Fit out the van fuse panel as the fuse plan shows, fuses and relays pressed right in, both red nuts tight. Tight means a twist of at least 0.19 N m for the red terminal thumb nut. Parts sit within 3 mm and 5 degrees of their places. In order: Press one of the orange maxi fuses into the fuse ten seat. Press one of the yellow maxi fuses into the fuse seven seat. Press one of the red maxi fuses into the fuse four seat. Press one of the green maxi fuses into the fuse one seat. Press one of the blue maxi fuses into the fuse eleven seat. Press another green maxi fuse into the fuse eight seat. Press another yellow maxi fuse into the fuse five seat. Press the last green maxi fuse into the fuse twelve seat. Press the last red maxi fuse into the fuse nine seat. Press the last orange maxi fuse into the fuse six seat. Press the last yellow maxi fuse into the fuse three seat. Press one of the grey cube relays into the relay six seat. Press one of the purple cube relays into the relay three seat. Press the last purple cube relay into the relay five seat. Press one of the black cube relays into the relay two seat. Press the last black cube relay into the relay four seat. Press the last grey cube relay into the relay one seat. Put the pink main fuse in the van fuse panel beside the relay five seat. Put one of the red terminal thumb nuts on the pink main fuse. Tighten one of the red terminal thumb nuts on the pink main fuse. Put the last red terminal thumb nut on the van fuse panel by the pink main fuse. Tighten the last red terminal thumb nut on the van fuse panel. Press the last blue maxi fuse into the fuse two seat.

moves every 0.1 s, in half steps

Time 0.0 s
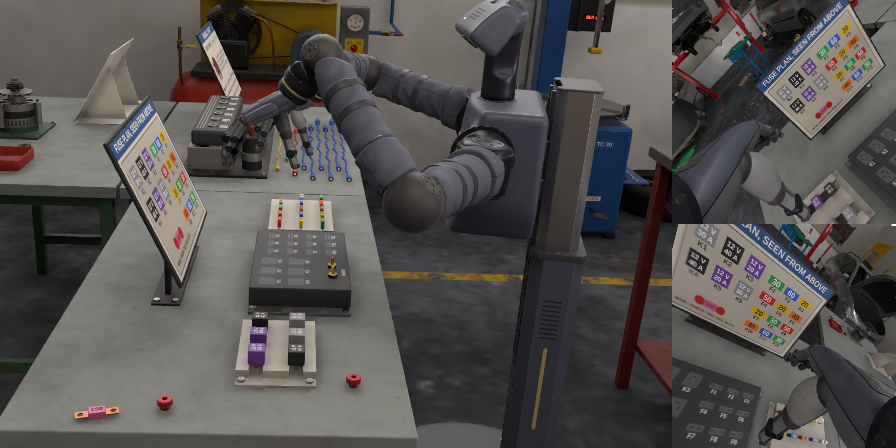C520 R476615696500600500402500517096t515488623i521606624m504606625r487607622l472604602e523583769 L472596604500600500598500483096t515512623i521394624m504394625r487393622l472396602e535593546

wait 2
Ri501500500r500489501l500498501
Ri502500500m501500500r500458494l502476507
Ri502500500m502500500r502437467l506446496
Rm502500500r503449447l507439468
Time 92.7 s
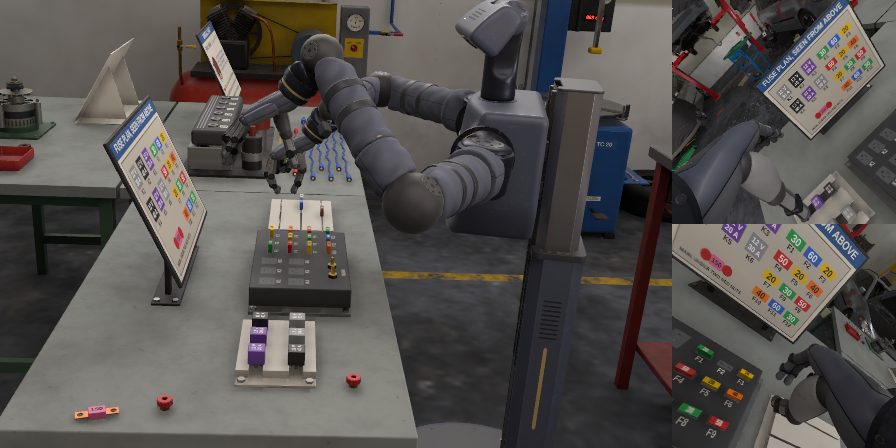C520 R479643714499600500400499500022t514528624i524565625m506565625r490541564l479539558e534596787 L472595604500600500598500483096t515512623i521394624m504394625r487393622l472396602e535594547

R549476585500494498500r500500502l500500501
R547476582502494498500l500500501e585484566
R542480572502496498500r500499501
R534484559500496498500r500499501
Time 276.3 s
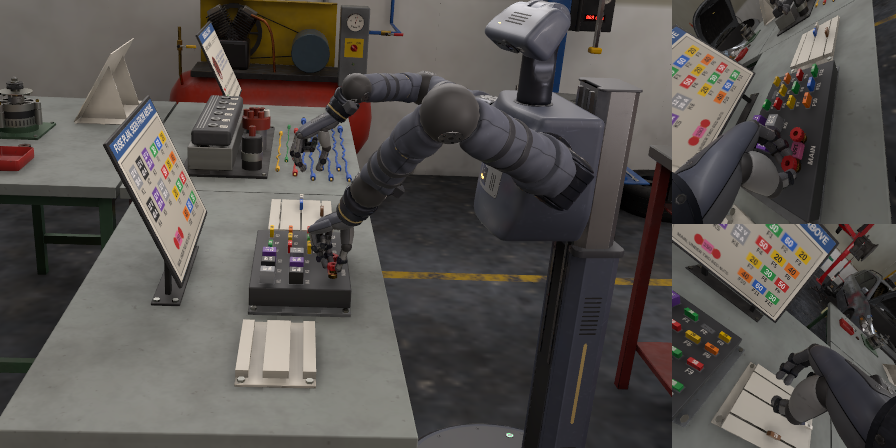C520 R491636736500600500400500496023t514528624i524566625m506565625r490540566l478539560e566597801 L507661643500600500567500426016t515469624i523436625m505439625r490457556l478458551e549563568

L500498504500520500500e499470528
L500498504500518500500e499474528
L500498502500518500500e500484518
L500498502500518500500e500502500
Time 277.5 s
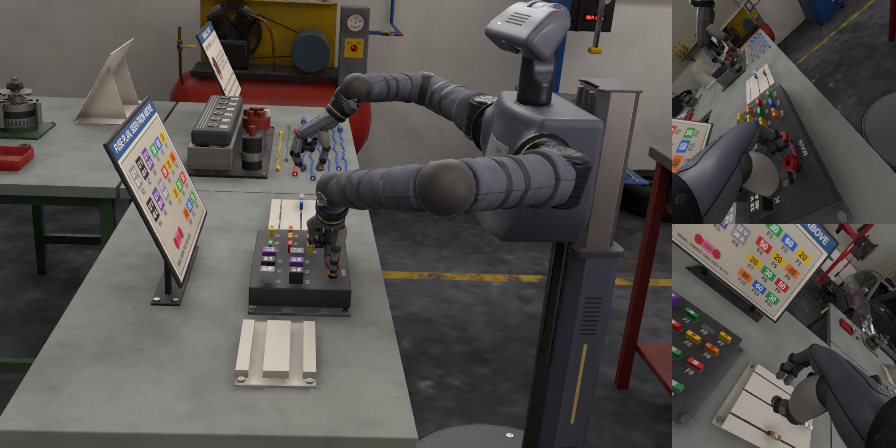C520 R491636736500600500400500496023t514528624i524566625m506565625r490540566l478539560e566597801 L507661643499600500503500400016t515469624i524436625m506439625r490457556l478458551e548590557

L502498502500558498500t500501500i500499500m499500500
L504498502500516498500t500503500i500499500m499499500
L504500502500468498500t500503500i500497500m499497500
L502498500500444500500t500503500i500496500m500495500e520456484
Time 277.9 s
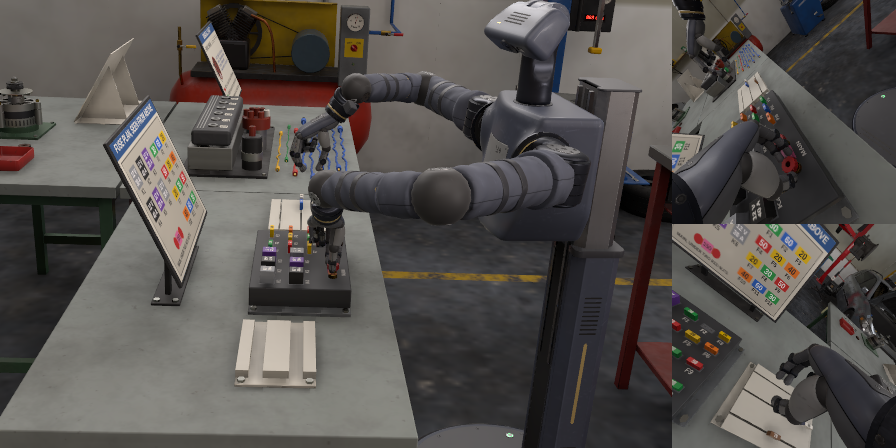C520 R491636737500600500400500496023t514528624i524566625m506565625r490540566l478539560e566597801 L507661644500600500502500400023t515473624i524434625m505437625r490457556l478458551e547594557

L502500498500438500500t500504500m500494500r500501502l500500502
L500500500500438500500t500503500i500498500m501496500r500502506l501502505
L500500502500442500500m501497500r500501504l501503505
L502498500500446500500r500501503l501502505e503448514
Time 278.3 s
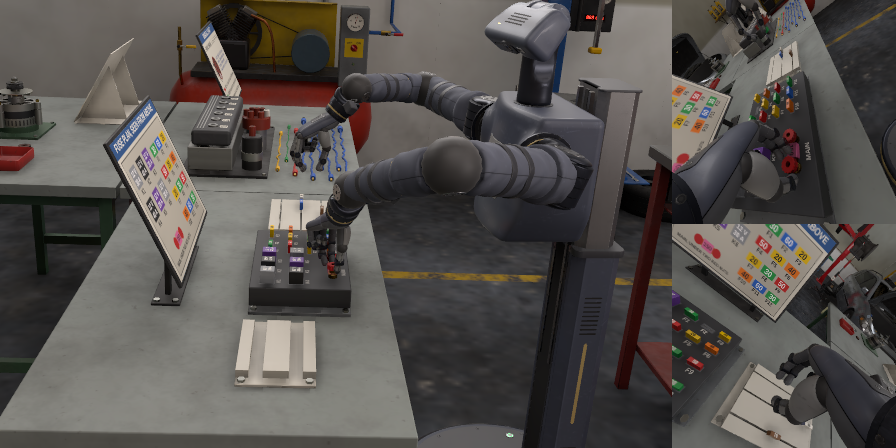C520 R491636737500600500400500496023t514528624i524566625m506565625r490540566l478539560e566597801 L507661644500600500545500411030t515476624i524431625m506431625r490459561l479461556e550581557

L504500500500450500500r500502503l500500503e502488502
L502500500500450500500r500502504l500500502e501530490
L500500500500444500500l500500502e498558484
L498500500500428500500
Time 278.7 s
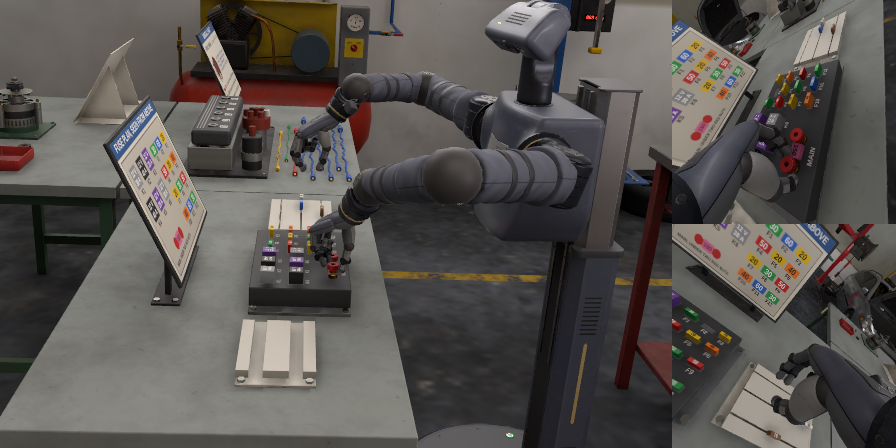C520 R491636736500600500400500496023t514528624i524566625m506565625r490540566l478539560e566597801 L507661644501600500577499436030t515476624i524431625m506431625r490461564l478461559e550585556

L498500500500412500500r500499501
L498500502500402500500r500499501
L500500502500398500500
L500500500498396500500e440512580
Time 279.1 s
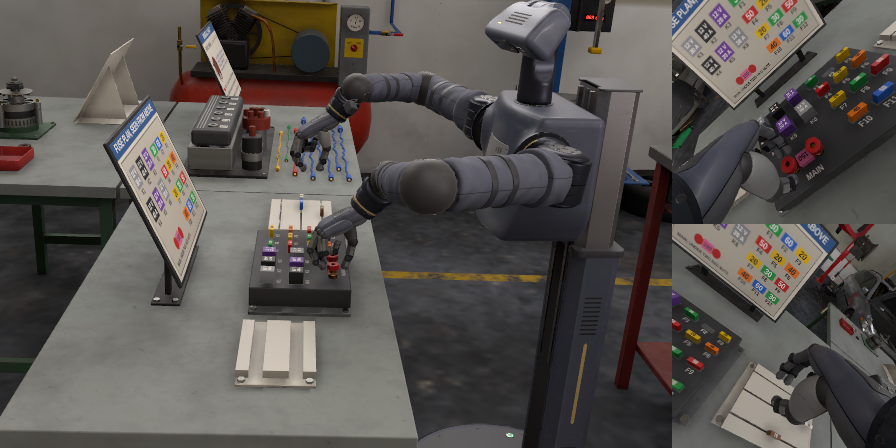C520 R491636737500600500400500496023t514528624i524566625m506565625r490540566l478539560e566597801 L507661644501600501600499504030t515476624i524431625m506431625r490460566l478461560e542592563

L500500500498394500500
L500500502498394500500e447512596
L502502502498394498500e456480601
L502500500498394498500e467458594
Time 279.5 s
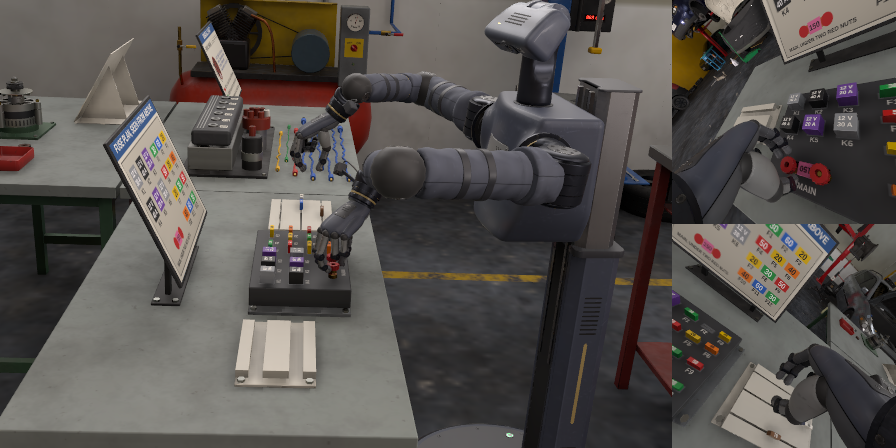C520 R491636737500600500400500496023t514528624i524566625m506565625r490540566l478539560e566597801 L507661644499600501567499574030t515476624i524431625m506431625r490460566l478461560e532592583

L502498500498394498500t500496500i500503500m500503500e476468585
L502500500498394496500t500495500i500505500m500504500e483474574
L502500502498398496500t500495500i500505500m500504500e493454567
L502500504500426498500t500495500i500505500m500504500e511392591
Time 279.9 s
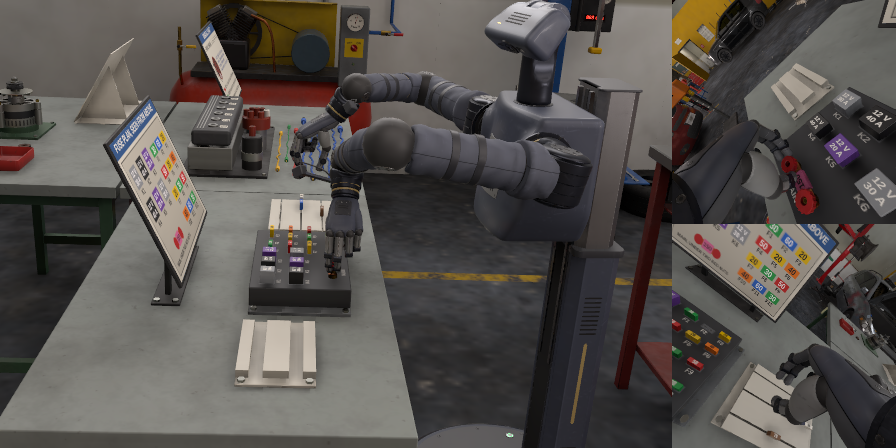C520 R491636736500600500400500496023t514528624i524566625m506565625r490540566l478539560e566597801 L507662644501600500499500600021t515471624i524436626m506435625r490460566l478461560e528584599

L498498502500454500500t500501500i500505500m500504500e525380588
L498494498500468502500i500501500m500504500e523424564
L500496500502474500500t500497499i499503499m500501500e517458545
L498498500502478500500t501490498i499506498m500503498r500500499l501500499e514468541
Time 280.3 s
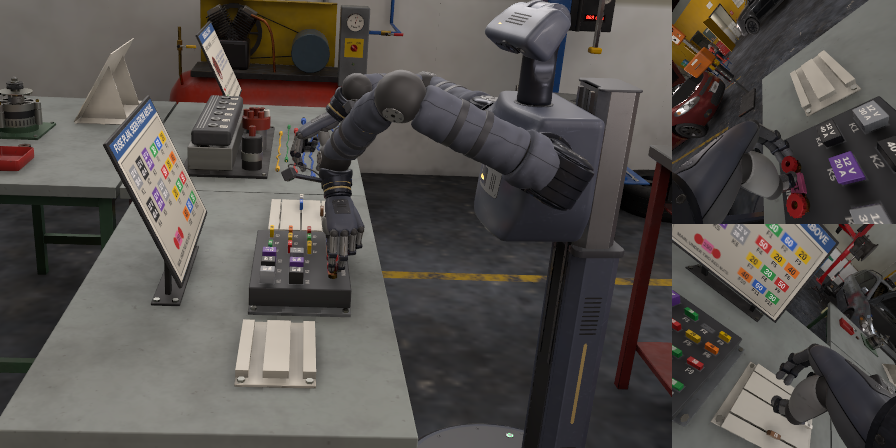C520 R491636736500600500400500496023t514528624i524566625m506565625r490540566l478539560e566597801 L507661644500600500475500597019t515471624i524437626m506437626r490460566l478461560e533566614

L498498500500486500500t501484496i499509497m500506497r500500497l501500497
Lt502485496e503494512
Lt502489497i499507498m500505498r500500497l501500497
Li498507498r500500497l500500498
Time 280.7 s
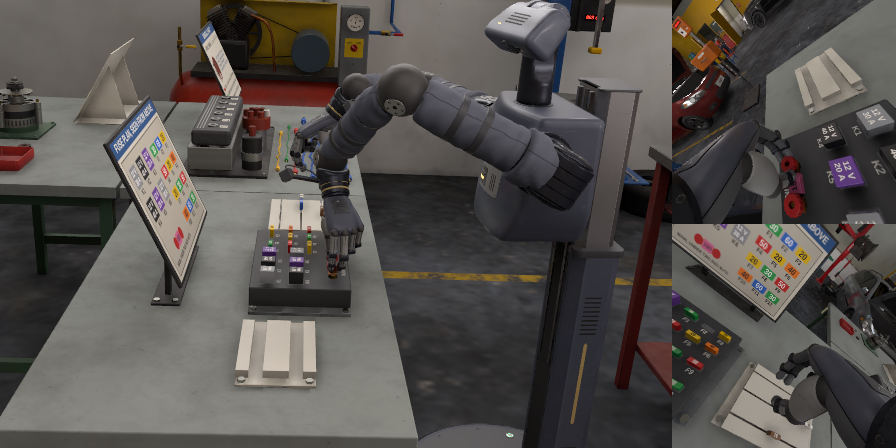C520 R491636737500600500400500496023t514528624i524566625m506565625r490540566l478539560e566597801 L507661644500600500471500596017t514469624i525438625m507437625r490460562l479461557e534564618

L500498498500502500500t503489497l500500498
L500498498500524500500r500500497l500500498e496508480
L500500498500550500500e492518457
L500500498500576498500r500499497l500499498e487530435
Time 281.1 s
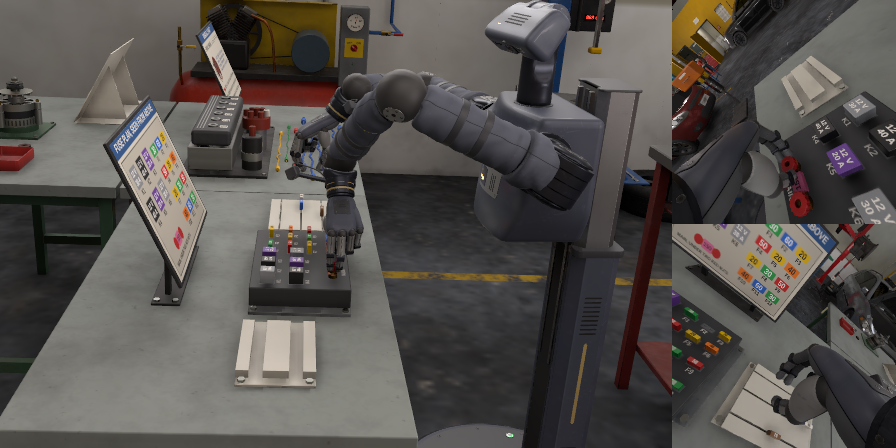C520 R491636737500600500400500496023t514528624i524566625m506565625r490540566l478539560e566597801 L507661644500600500496500600017t515469624i524437626m507437625r491460559l479461554e533566613

L500500498500596500500e488544417
L500500498500604500500t501488496l500499498e492556402
L498500498500604502500t501486496i499508498m499505498r499499499e503542411
L498500498500604502500t501484495i499509497m499506498l500499499
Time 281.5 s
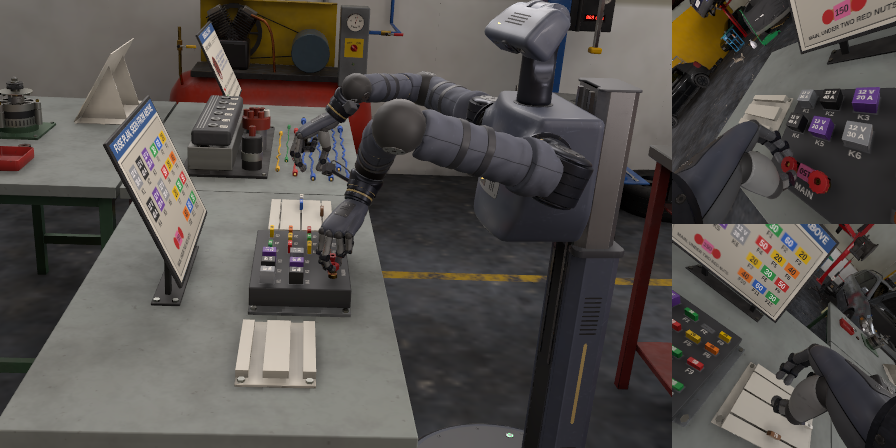C520 R491636736500600500400500496023t514528624i524566625m506565625r490540566l478539560e566597801 L507661644501600500567500574017t515470624i524438626m506438625r490459557l478459552e531575594

L498498500500606502500t501482495r499499499l500499499
L498500500500606502500r500498499e536482422
L498500500502604500500
L498498500502604500500e551486412
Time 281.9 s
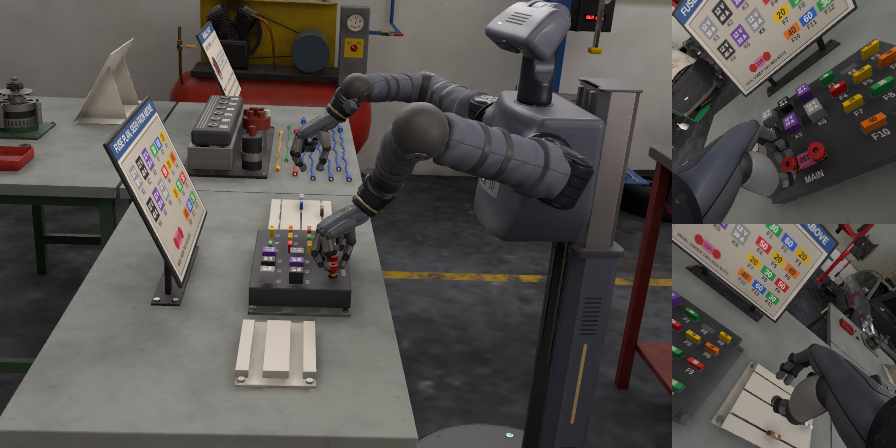C520 R491636736500600500400500496023t514528624i524566625m506565625r490540566l478539560e566597801 L507661644501600500600499505016t515469624i524438625m506438625r490457556l478458551e539573577

L500500500502606500500
L500500500500604500500e547480445
L500500500500600500500e534456482
L498500500502574500500
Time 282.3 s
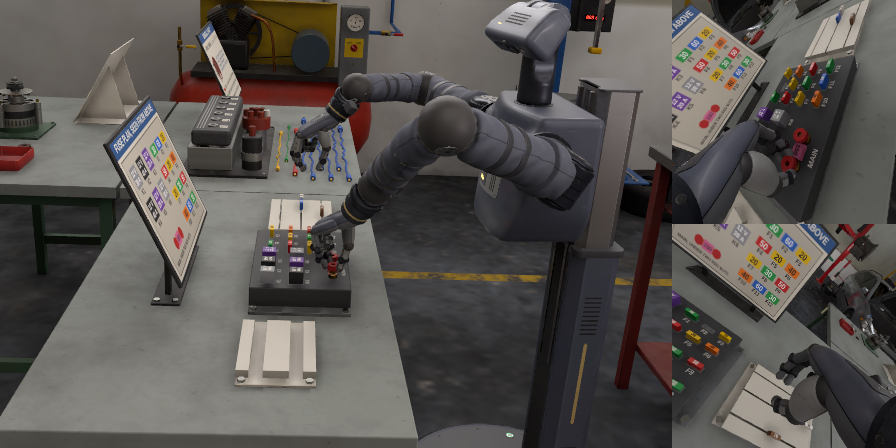C520 R491636736500600500400500496023t514528624i524566625m506565625r490540566l478539560e566597801 L507661643500600499576499435016t515469624i524438625m506438625r490457556l478458551e548567566

L498498500502540502500
L498498502502524500500t502486495
L500498502500520500500t502485495i498509497
L500498502500518500500t501486496m500505498e499472528
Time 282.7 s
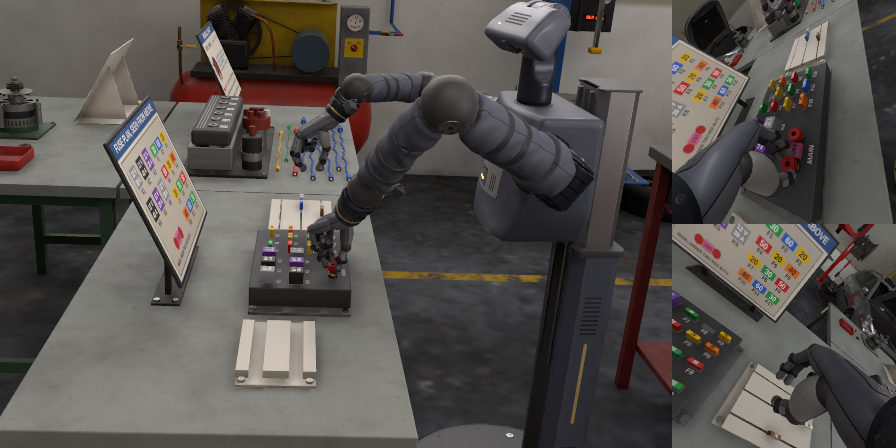C520 R491636736500600500400500496023t514528624i524566625m506565625r490540566l478539560e566597801 L507661643500600500564500423016t515469624i524438625m506438625r490457556l478458551e549560571

L500498500500518500500t501487496i498508498m500504498e500482520
L498498500500518500500t501488496e500498502
L498500502500518502500t501488497i499507498m501503499
L500500502500520500500t500487496
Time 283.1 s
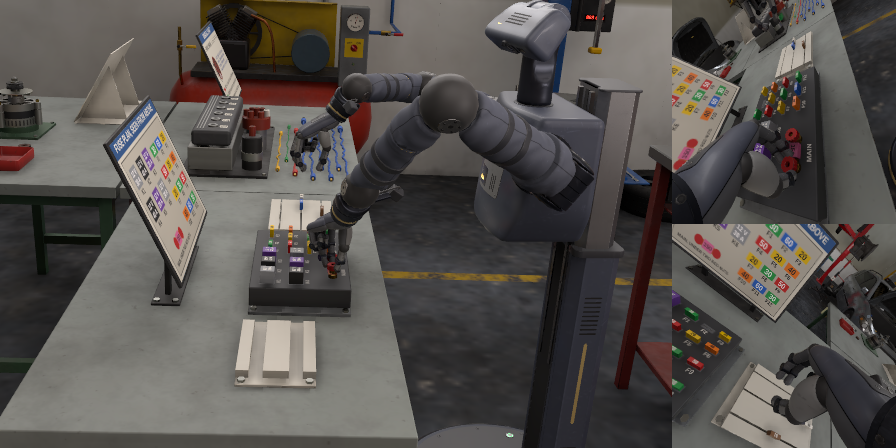C520 R491636737500600500400500496023t514528624i524566625m506565625r490540566l478539560e566597801 L507661644500600500553500415017t515470624i524438626m506439625r490457556l478458551e548560572

L500498500500520500500t500485496i499508498m500503499
L500498500500522500500t501483495m500504498
L500500502500538500500t501482494i498509497m500505497e502600443
L500500502500556500500e501628446
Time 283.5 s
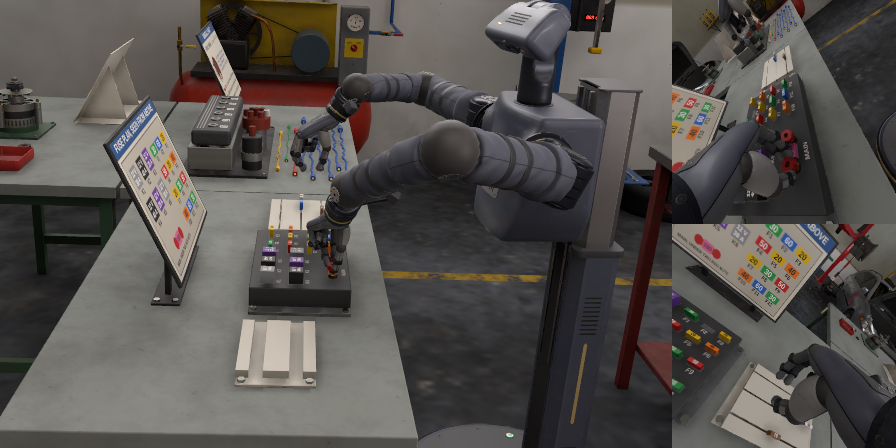C520 R491636737500600500400500496023t514528624i524566625m506565625r490540566l478539560e566597801 L507661644500600499534499406016t514470624i524439626m506439625r490457556l478458551e549576560

L500500498502564500500t502484495i499507497m500504498e495620470
L500498500502566500500t501493498i500504499m500502499
L500498500500564500500t500501500i500501500m500501500
L502500502500526500500t499503500i499499500m500499500
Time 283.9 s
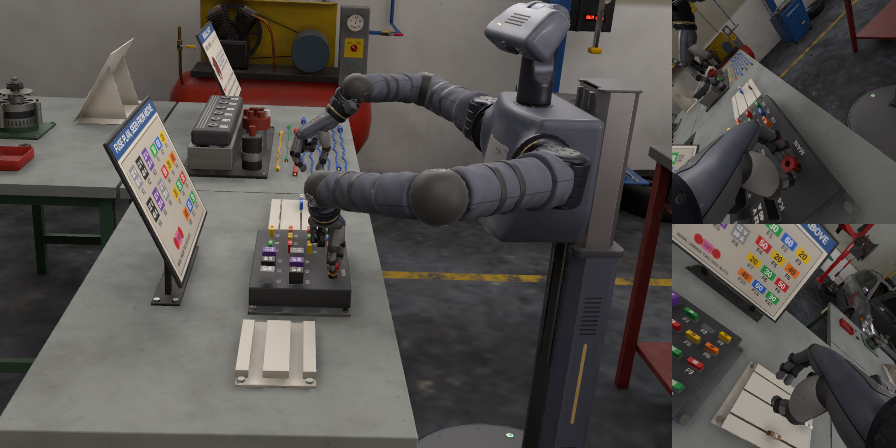C520 R491636737500600500400500496023t514528624i524566625m506565625r490540566l478539560e566598801 L507661644500600500485500401019t515471624i524437626m506438625r490457556l478458551e546594558

L502500500500474500500t499504500i499498500m500497500
L502498498500446500500t499504500i500496500m500496500e520464482
L500500498500440500500t500505500i500493500m500495500r500501502l500501501
L500500500500440500500t501502500i500495499r500502506l501502505e512438501
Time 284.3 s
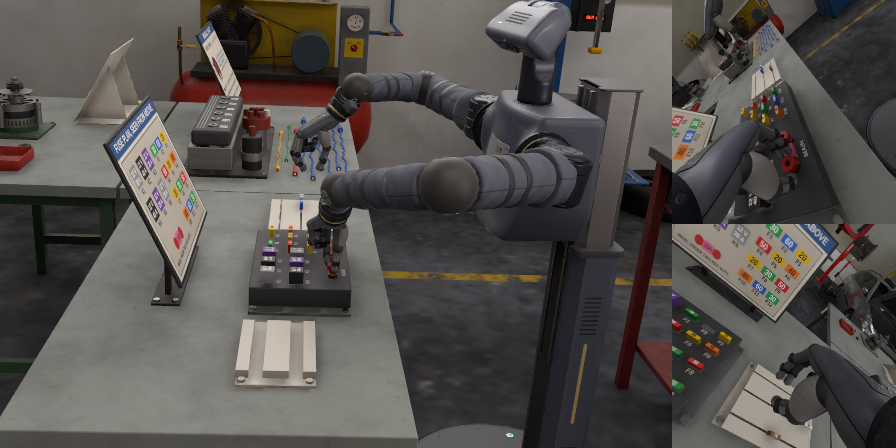C520 R491636736500600500400500496023t514528624i524566625m506565625r490540566l478539560e566597801 L507661643500600500523500403029t514476624i524432626m507433625r490458557l478459552e549589556

L500500502500440500500m500497500r500501505l500501504
L502498502500444500500r500501503l500501503e504442516
L504500500500448498500r500500502l500500502e504488500
L502500500500450498500i500501500r500500502e501530490
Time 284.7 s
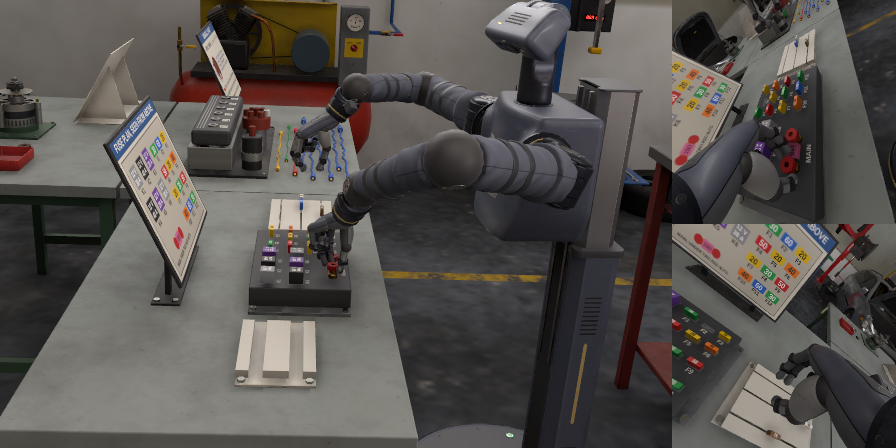C520 R491636737500600500400500496023t514528624i524566625m506565625r490540566l478539560e566597801 L507661644501600500560499420030t515476624i524430625m507431625r490459562l478460556e550579557

L498500498500448500500r500500502l501500502e500554484
L498502498500432500500r500500502e493558491
L500500500500416500500r500500502l500500502
L498498502500404502500r500500502
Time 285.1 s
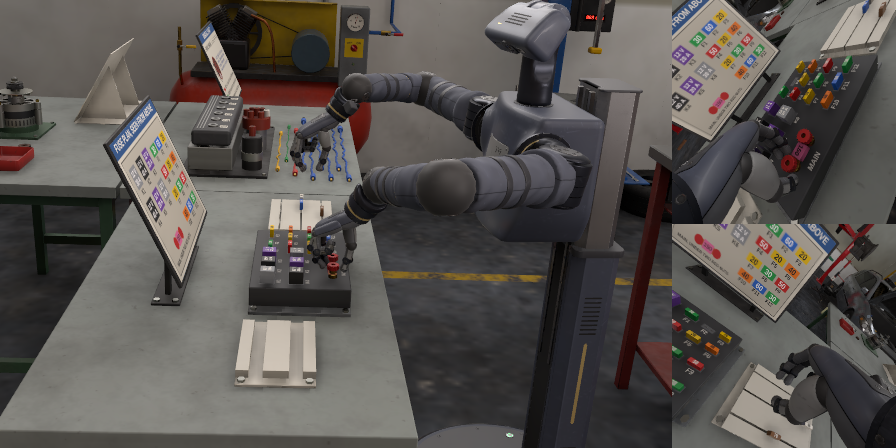C520 R491636736500600500400500496023t514528624i524566625m506565625r490540566l478539560e566597801 L507661643501600500589499454030t515476624i524431625m507431625r490459564l479460558e548590557

L498498502498398502500e444516562
L500500502498394500500r500501501
L500500502498394500500l501501501e439512591
L502502500498394498500
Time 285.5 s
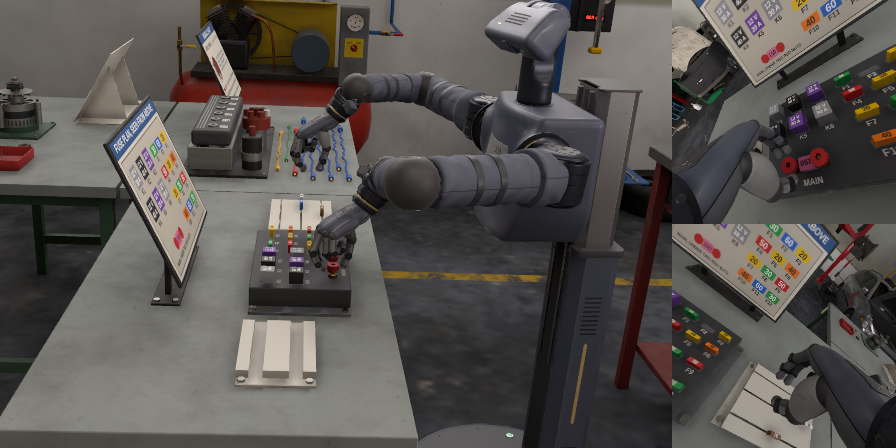C520 R491636737500600500400500496023t514528624i524566625m506565625r490540566l478539560e566597801 L507661644499600501592500539030t515476624i524431625m507431625r490460566l479461559e537593572

L502502502498394498500e455488593
L502502502498394498500e464456598
L500498500498394498500t500499500m500501500e474464585
L502498500498394498500t500496500i500503500m500504500e483468574
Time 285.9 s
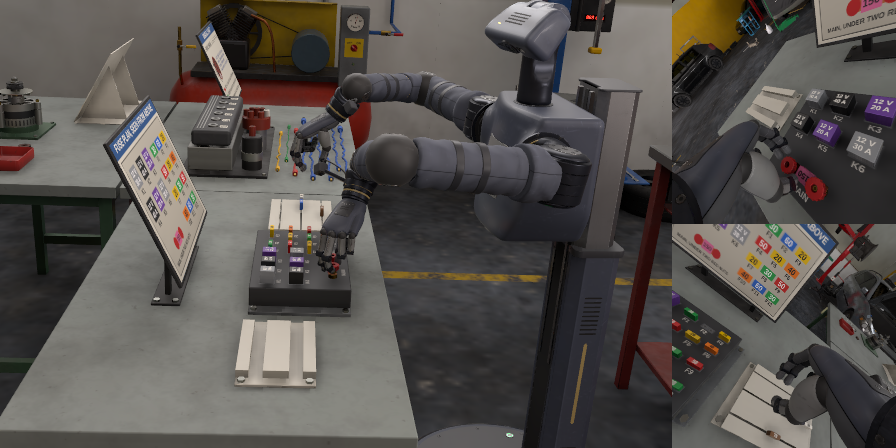C520 R491636737500600500400500496023t514528624i524566625m506565625r490540566l478539560e566597801 L507661644499600501546499589030t515476624i524431625m507431625r490460566l479461560e529589591

L502500500498394496500t500496500e491462565
L504500504498420496500t500496500i500503500m500504500e507404586
L500498502500452500500t500496500i500503500m500504500e521380592
L496494498500468502500i500503500m500504500e523414568
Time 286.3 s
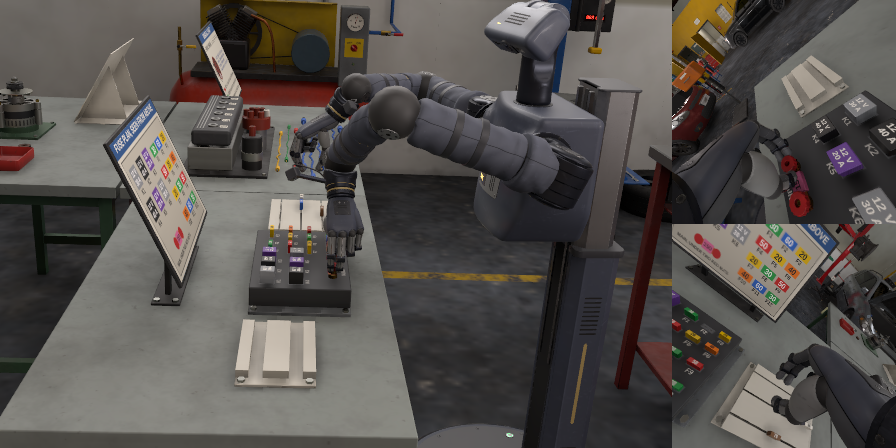C520 R491636737500600500400500496023t514528624i524566625m506565625r490540566l478539560e566597801 L507661644500600500486500599020t515471624i524435625m507436625r490460566l479461560e530572608

L498496498502474500500t500499500i500503500m500504500e517452549
L498498498502476500500i500499500m500501500e514466543
L498498500500482500500t501492498i499502499m500503498r500500499l500500499e511478533
Lt502485496i499505499m499506498r500500497l500500497
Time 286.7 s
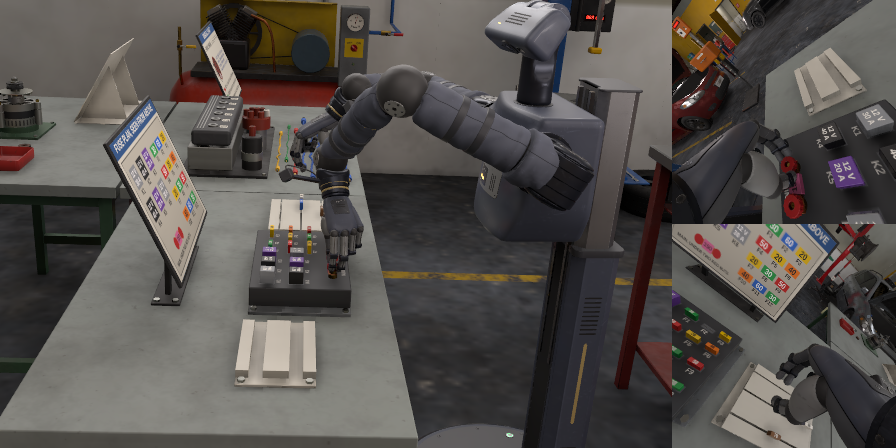C520 R491636736500600500400500496023t514528624i524566625m506565625r490540566l478539560e566597801 L507661644500600500471500596019t515470624i523436625m507436625r490460565l479461559e534564617

L500500500500498500500t502485496m499507497l501500497
Lt502490497i499504499m499506497r500500497
Lt502490497i499505498m500507497r500500497l501499497
Lt502489497
Lt502488497r500500497l500500498
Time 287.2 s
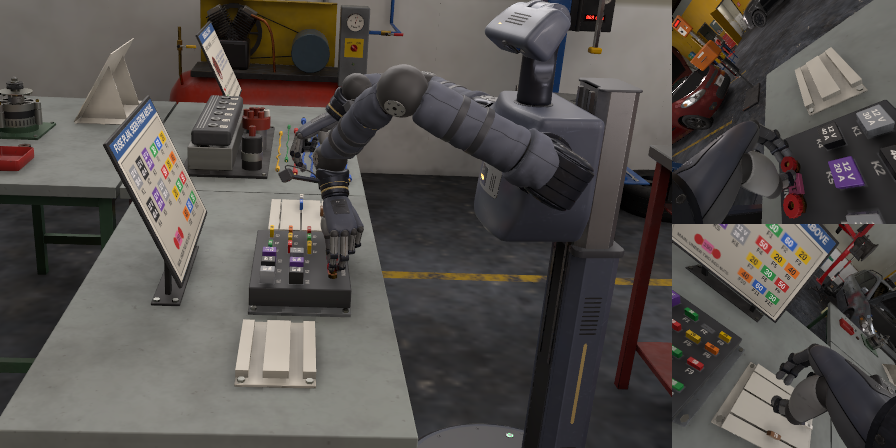C520 R491636737500600500400500496023t514528624i524566625m506565625r490540566l478539560e566597801 L507661644500600500471500596017t515469624i523437624m506437625r490460561l479460555e534564617

L502502498r500500497l500500498
Lt502487496l500500498
Lr500499498l500499498
Lt502485496i500506499m500507498
Lt502483495m500508497r499499499l500499499
L500500498500506500500r499499499l500499499
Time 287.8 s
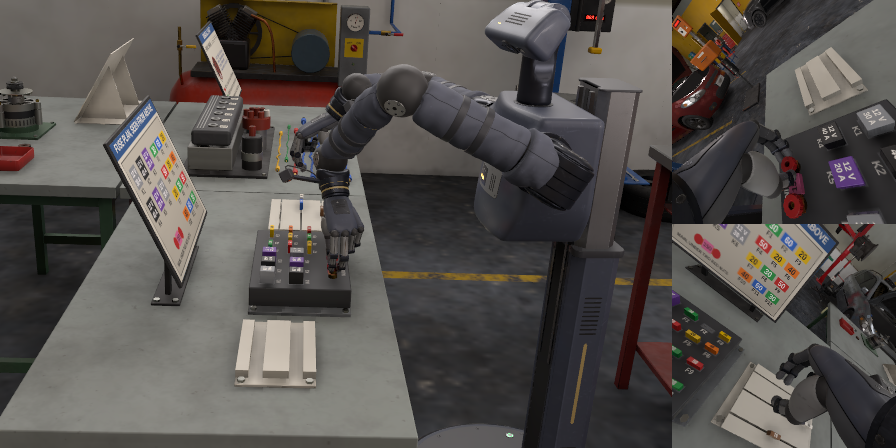C520 R491636737500600500400500496023t514528624i524566625m506565625r490540566l478539560e566597801 L507661644500600500471500596017t515469624i524438625m506438625r490459558l479460552e534564617

L500502498500530498500i499506498e496508480
L500502496500556498500r500499499l500499499e489522455
L500502496500580500500e487534429
L500502496500598500500e487548413
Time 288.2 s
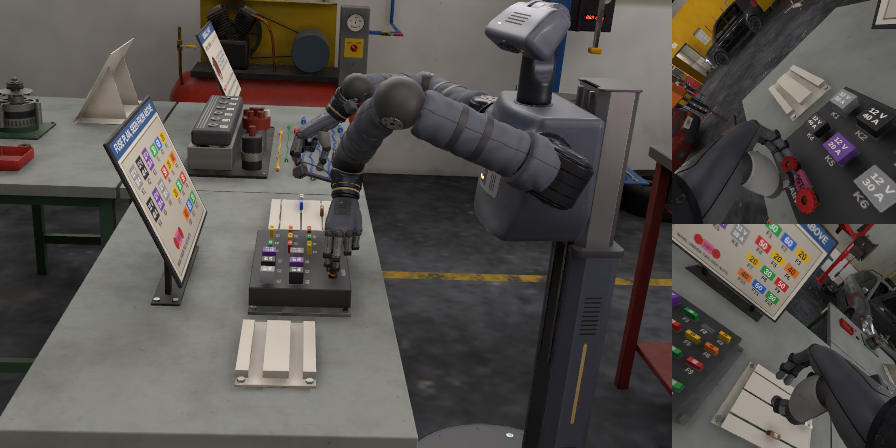C520 R491636737500600500400500496023t514528624i524566625m506565625r490540566l478539560e566597801 L507661644501600500509500600016t515469624i524438625m507438625r490458556l478458551e532568608

L500502498500606500500r500499499e494556400
L500502498500606502500e504554399
L498502498502606502500e517532408
L498502498502606502500
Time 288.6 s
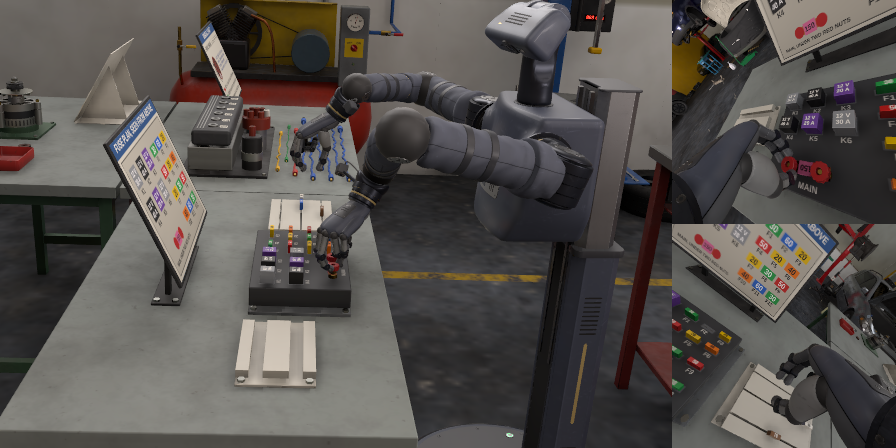C520 R491636737500600500400500496023t514528624i524566625m506565625r490540566l478539560e566597801 L507661644501600500583499556016t516469624i524438625m507438625r490457556l478458551e533577588

L498502498500606502500
L498502498500606500500e548488415
L500502498500606500500
L500502498500606500500e553488426
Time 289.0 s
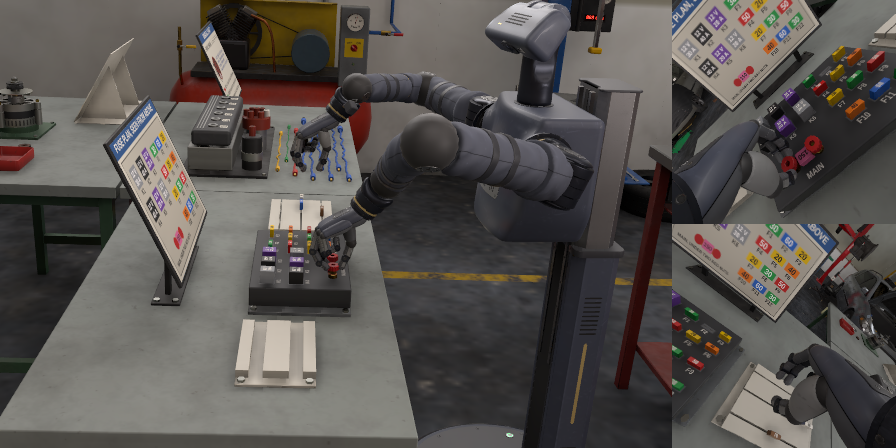C520 R491636737500600500400500496023t514528624i524566625m506565625r490540566l478539560e566597801 L507661643501600500600499491016t516469624i524438625m507438625r490457556l478458551e542576570

L500502500502604500500e547474449
L500502500502596500500
L500502500502570502500
L500502500502540502500t499484495
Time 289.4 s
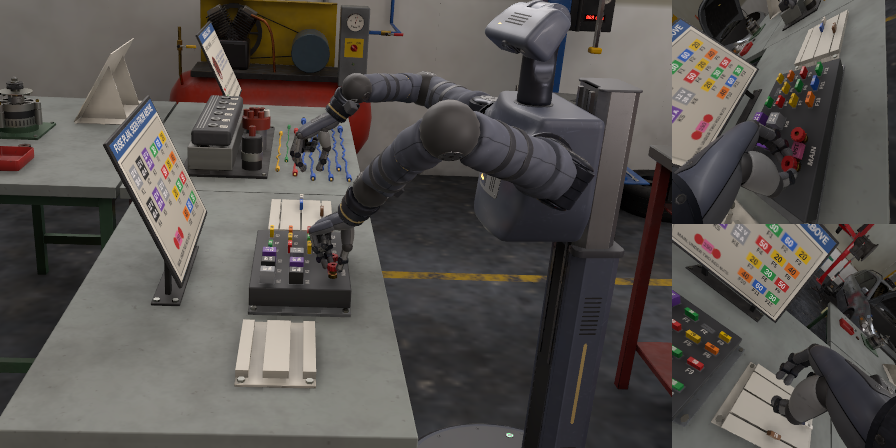C520 R491636737500600500400500496023t514528624i524566625m506565625r490540566l478539560e566597801 L507662643500600499573499431016t517469624i524437625m507438625r490457556l478458551e549569564

L500500500502524500500
L500502502500520500500e495460535
L500502502500520500500e495454545
L502502500500522498500e497464534
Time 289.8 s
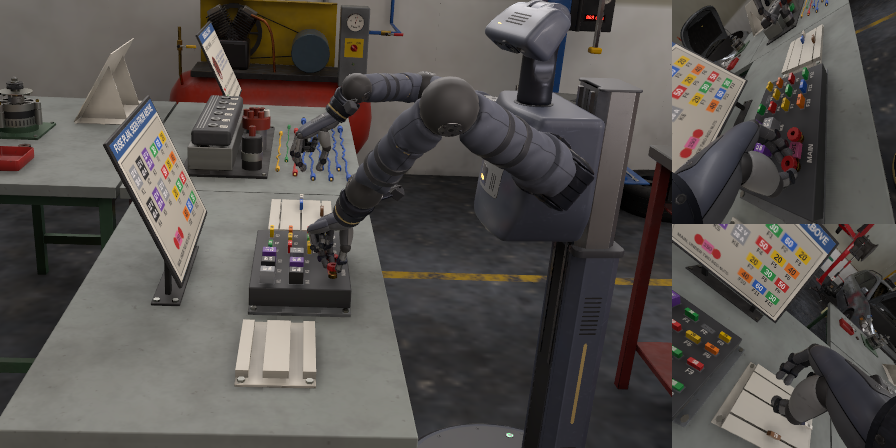C520 R491636737500600500400500496023t514528624i524566625m506565625r490540566l478539560e566597801 L507662643500600500559500419016t517468624i524437625m506438625r490457556l478458551e549560571

L500502502500520500500t497484495m500507498
L498502502500520502500
L500500500500522500500e504572437
L500502500502522498500
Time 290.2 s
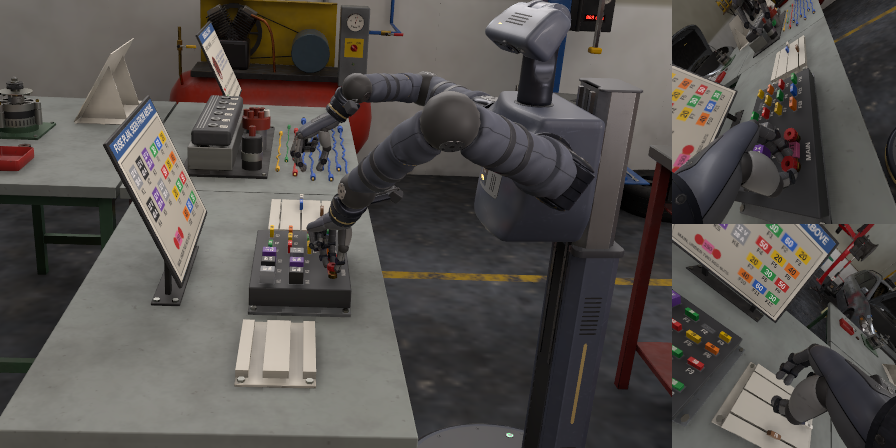C520 R491636736500600500400500496023t514528624i524566625m506565625r490540566l478539560e566597801 L507661643500600500546500411016t518469624i524437625m506438625r490457556l478458551e549566566

L500502500500532500500e504592443
L500502502500550500500e501612450
L500502500500560500500t495484494m500506497e496622464
L502502500502564500500t496490497i499504499m500503498
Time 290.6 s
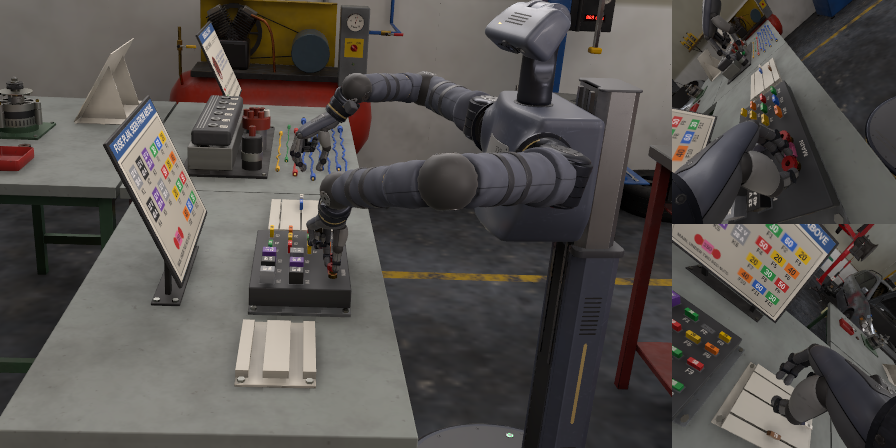C520 R491636736500600500400500496023t514528624i524566625m506565625r490540566l478539560e566597801 L507661643500600500511500401016t520468624i524436625m506439625r490457556l478458551e549587557

L502502500500566498500t498498500i500501500m500501500
L504502502500548498500t498502500i500500499m500499500
L506502501500500498500t499503500i500499499m501497500
L506500499500458500500t499504500i500497500m501494501
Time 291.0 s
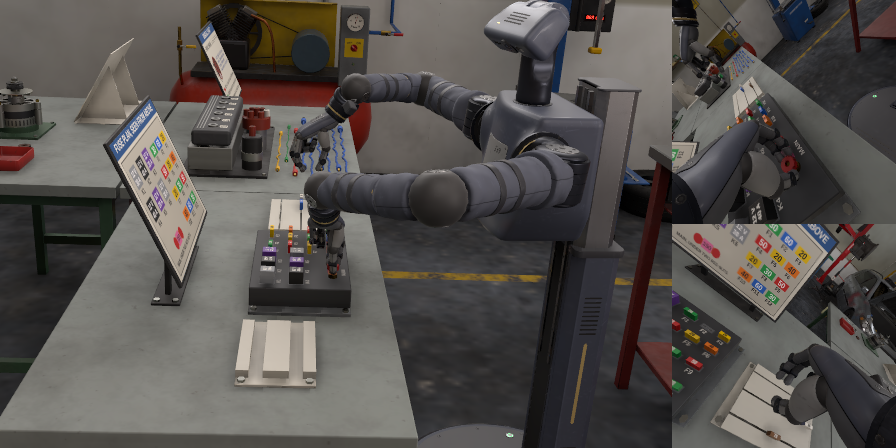C520 R491637737500600500400500496023t514528624i524566625m506565625r490540566l478539560e566597801 L507662644500600500495500400021t518472624i524435624m506437625r490457556l478458551e546595558

L502498498500442502500t499505500i500495501m500493501r500501502l500501501e520460484
L500500498500438500500t498504500i500498501m500493500r500503503
L498500500500438500500t497502500i500499500m500496500r500502506l500501504e511432505
L500498502500444500500m500499500r500501504l501503505
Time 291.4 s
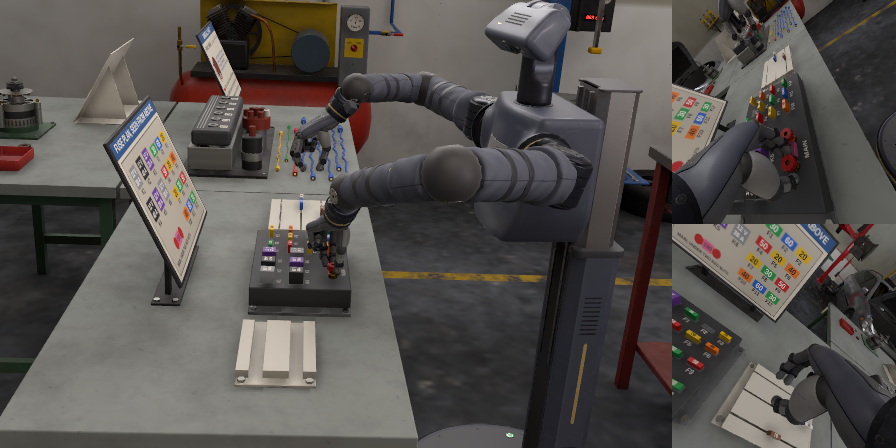C520 R491636737500600500400500496023t514528624i524566625m506565625r490540566l478539560e566597801 L507662643500600500539500408030t516475624i524432625m507430625r490460560l478460553e550584556

L502498502500448500500i500499500r500500503l501501506e503466508
L504500500500448500500r500499504e505514489
L502502498500442498500l500499503e502558482
L498500498500428500500r500500502l500500502e495576488
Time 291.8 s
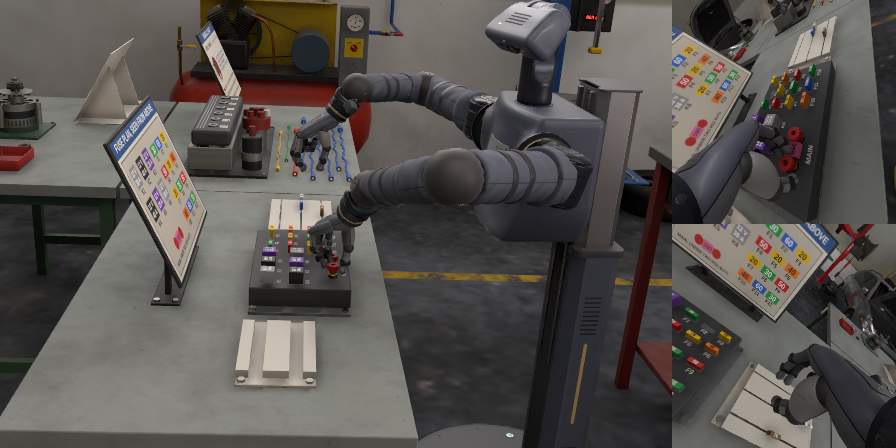C520 R491636737500600500400500496023t514528624i524566625m506565625r490540566l478539560e566597801 L508662643501600500568499427030t515475625i524431625m506430626r490459564l479460558e551585555

L496500498500414502500r500500502
L498500500500406502500
L498500504498402500500r500500501
L498500502498402500500e439512577
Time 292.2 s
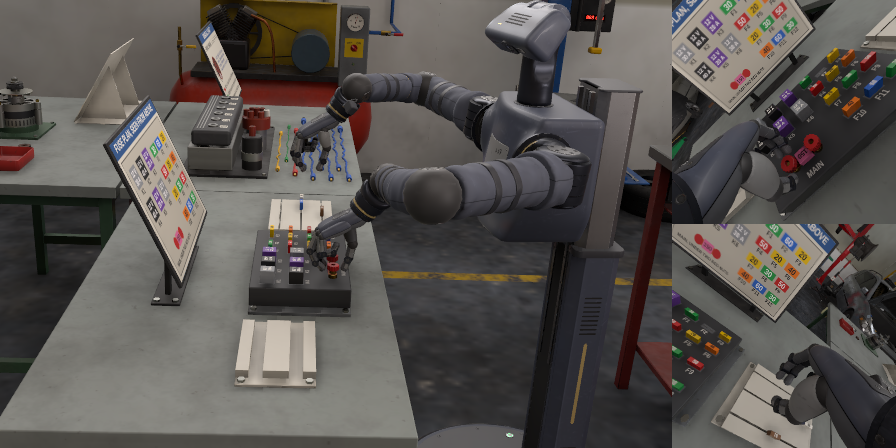C520 R491636737500600500400500496023t514528624i524566625m506565625r490540566l478539560e566597801 L507662643500600501600500495030t515475625i524431625m506430626r490459566l479461560e544595561

L500500500498402500500t500495500i500504500m500506500
L500500500498402500500e448518582
L502502502498408498500t500495500i500505500m500506500e454510585
L502500502498422498500t500500499i500505500m500506500e465480576
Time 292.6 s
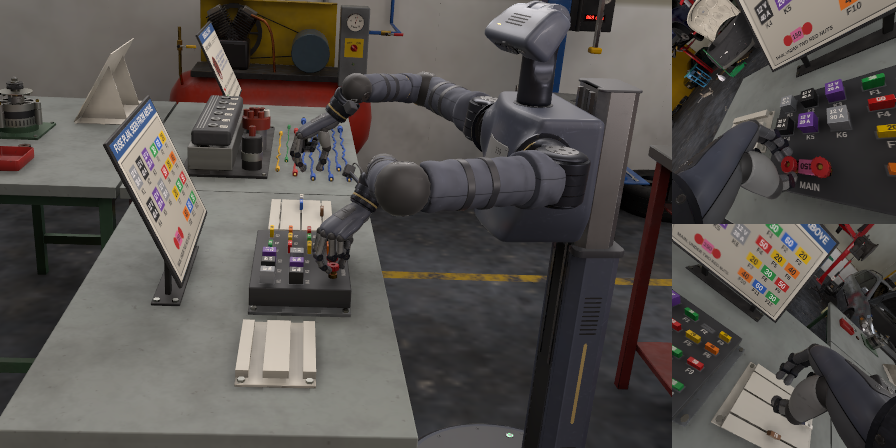C520 R491636737500600500400500496023t514528624i524566625m506565625r490540566l478539560e566598801 L507662643500600501584500554022t515472625i524435625m506436626r490459566l479461560e533598578

L500500502498442498500t500501500i500505500m500506500e478458557
L500500500498470498500i500505500m500501500
Lt501495499i499501499m500503498
Lt501488497i499503498m499506497r500500498l500500498
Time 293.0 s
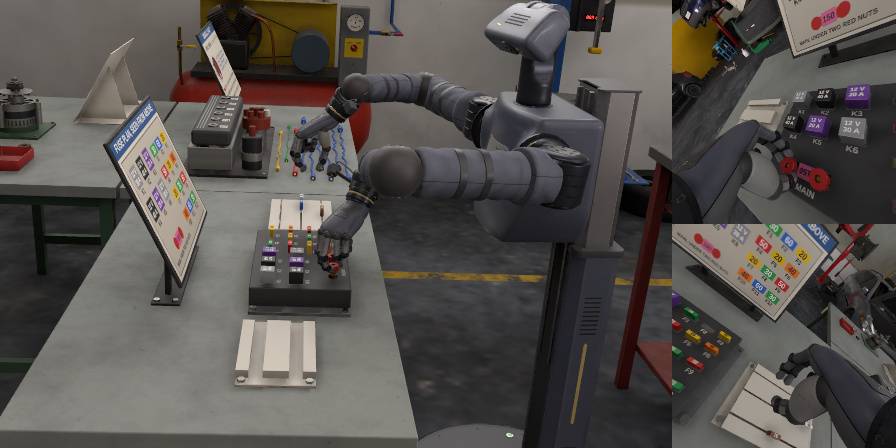C520 R491636737500600500400500496023t514528624i524566625m506565625r490540566l478539560e566598801 L507662643500600500567500575019t515472624i524438625m507439626r490459566l479461559e531593585

Lt502485496i499505498m499508497r500500497l501500497
Lt501489497m500506497
Lt501489497m500507497r500500497l501499497
Lt501482494i498509497m500510495r500500497
Lt502480494i498510497m499511495l500500498e500484504
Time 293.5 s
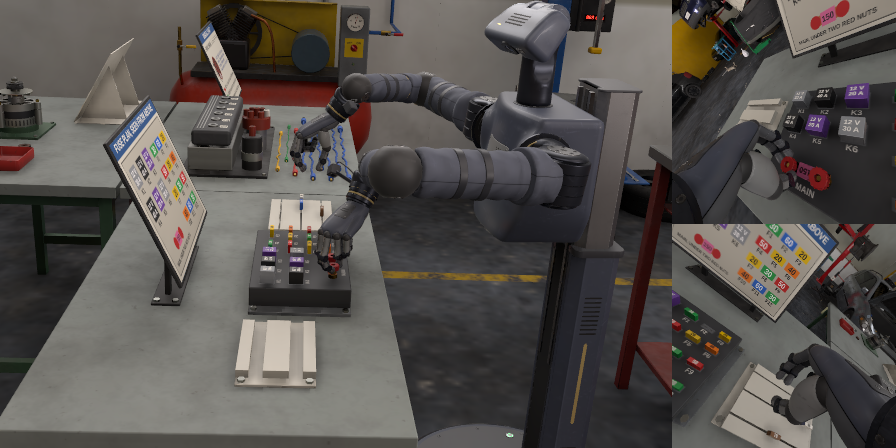C520 R491636737500600500400500496023t514528624i524566625m506565625r490540566l478539560e566598801 L507662643500600500567500574017t515470624i524439625m506439625r490459561l479460555e531593585

L500498502500506500500t502479493m499512495r500500497l500500498e501468508
L500498502500516500500l500500498e504472498
L502498500500526500500i498510496r500499497l500499498
L502498500500534500500t501479493i498511496l500499498
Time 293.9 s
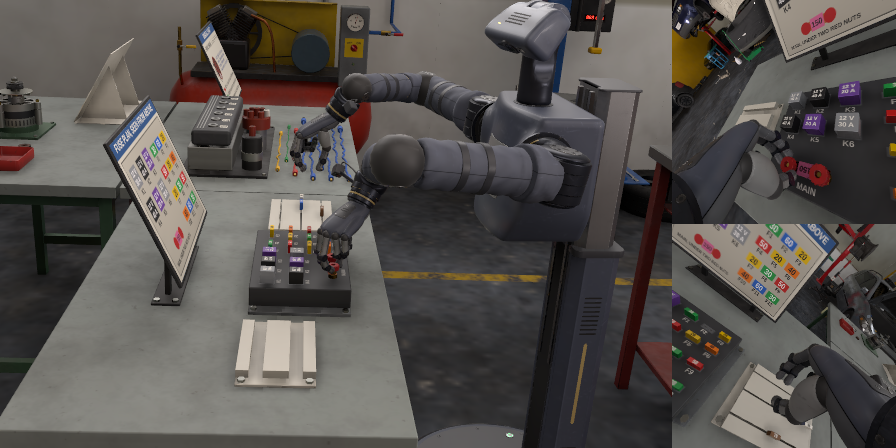C520 R491636737500600500400500496023t514528624i524566625m506565625r490540566l478539560e566597801 L507662644500600500575500567016t516470624i524439625m506440625r490459558l479460553e531588585

L500500500500538500500t500480493m500511495
L500498500502538500500t499479493r499499498l500499499
L500498500502538500500t498476491i498513495m500511494l500499499
L500500502500540500500t497473490i498515495m500512494r499499499
